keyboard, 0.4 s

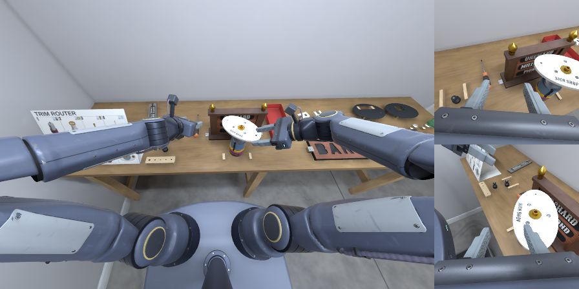R 157 450 338, -73 61 30, 37 -1 93, 60. L -102 440 405, 29 61 74, 93 0 -37, 60. Base. Head -3 56. Camera 728, 0 83 55, 100 0 0

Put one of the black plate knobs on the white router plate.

R> a2 s1 L> a2 s1 B -27 62 0.0
